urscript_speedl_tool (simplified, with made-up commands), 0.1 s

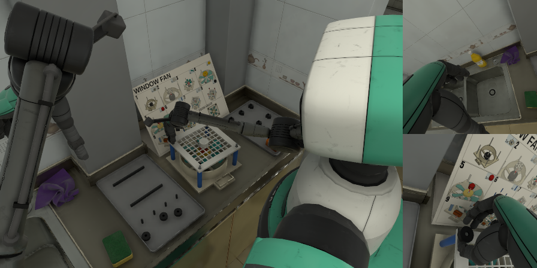R -110 810 842, -2 100 0, -29 0 96, 31, tips 15 24 124, 24 70 125, 6 70 125, -10 40 66, -22 39 59. L -227 331 340, 0 100 0, 87 0 -49, 96, tips 15 12 123, 21 -106 124, 4 -106 125, -13 -107 122, -28 -104 102. Base. Camera 1719, 0 69 73, 100 -1 0

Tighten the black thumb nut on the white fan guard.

right: speedl(in_tool([0.000, 0.000, 0.000, 0.00, 0.00, 0.00]), a=5)
right: rq_move(172)
right: set_thumb([0.000, 0.000, 0.000])
right: set_index([0.000, 0.000, 0.000])
right: set_middle([0.000, 0.000, 0.000])
right: set_ring([0.000, 0.000, 0.000])
right: set_little([0.000, 0.000, 0.000])
left: speedl(in_tool([0.000, 0.000, 0.000, 0.00, 0.00, 0.00]), a=5)
left: rq_move(0)
left: set_thumb([0.000, 0.000, 0.000])
left: set_index([0.000, 0.000, 0.000])
left: set_middle([0.000, 0.000, 0.000])
left: set_ring([0.000, 0.000, 0.000])
left: set_little([0.000, 0.000, 0.000])
set_base([0.000, 0.000, 0.00])
